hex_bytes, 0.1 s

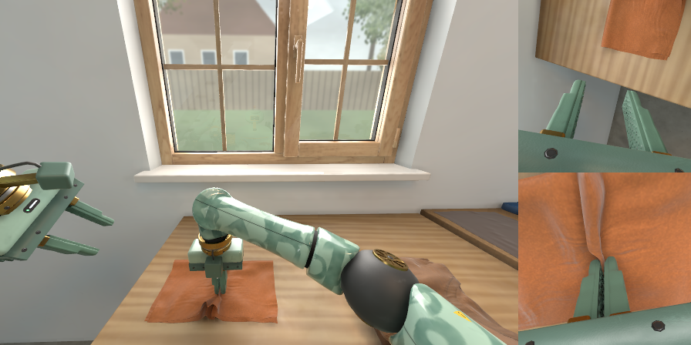R -92 381 310, 0 100 0, 100 0 3, 2. L -283 193 253, 20 81 55, 0 56 -83, 40. Base. Head 0 17. Camera 1175, 0 30 95, 100 0 0

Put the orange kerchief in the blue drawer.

8018047C27FF7F0800FFF800800800800800800A39800800800800800
